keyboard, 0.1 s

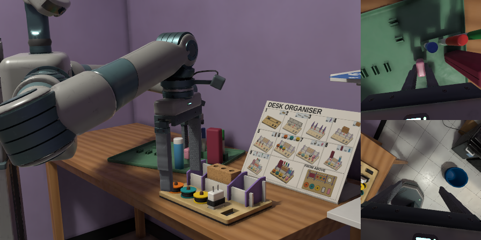R -9 297 894, 0 100 0, -44 0 -90, 128. L 17 503 1815, 0 100 0, 79 0 -62, 25. Base. Camera 1269, -1 20 98, 100 4 0

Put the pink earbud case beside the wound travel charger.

L> d1 r20 s6 x11
